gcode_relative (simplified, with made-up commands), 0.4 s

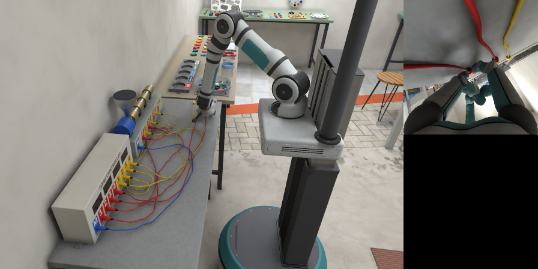R 425 -407 15, 1 -73 -68, 0 -68 73, 38, tips 0 28 100, 14 -3 146, 15 20 106, -17 21 107, -11 -3 143. Base. Camera 290 1096 872, 9 -82 -56, -99 -11 0

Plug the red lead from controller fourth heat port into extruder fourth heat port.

G91 G1 X0.0 Y0.0 Z0.0 A0.0 B0.0 C0.0 S37.7
M100 (index) -11.3 8.7 -9.4
M100 (little) 8.7 4.8 -7.2
